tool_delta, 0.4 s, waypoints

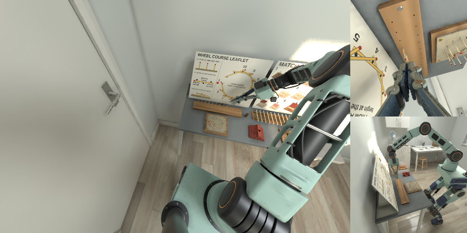R 370 554 473, -62 77 12, -24 -3 -97, 1. Camera 650, 0 84 54, 100 0 0

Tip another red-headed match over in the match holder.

R418517546495551517499
